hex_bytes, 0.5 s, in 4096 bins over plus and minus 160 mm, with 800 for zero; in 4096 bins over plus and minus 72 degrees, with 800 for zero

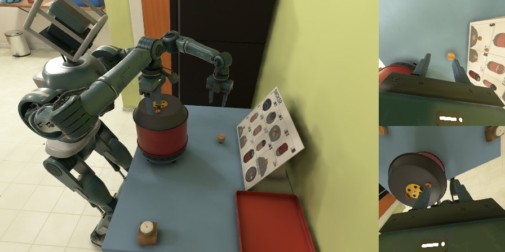R -111 471 699, 0 100 0, -30 0 -95, 58. L 148 609 949, -1 100 0, 89 1 -45, 54. Base. Camera 803, 2 62 78, 100 -2 0

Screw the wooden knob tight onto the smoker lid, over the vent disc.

976DB88CB8038019B87985CCA59C137FE7FD61882D800800800
